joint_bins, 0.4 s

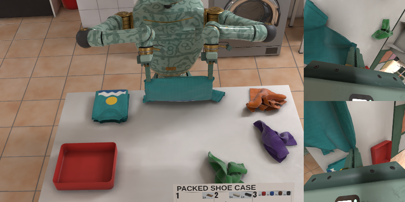R joints 124 33 -86 120 -133 111 -38, 499 -96 230, 47 3 -88, 88 -2 47, 3. L joints 115 51 -76 127 122 -117 24, 498 193 230, 46 -4 -89, 89 2 46, 3. Torso joints 212. Base. Camera 1873 60 1455, -70 -8 -71, -3 100 -8

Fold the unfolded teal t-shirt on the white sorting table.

114 123 117 106 122 113 119 2 106 119 126 105 105 136 106 0 128 128 128 128
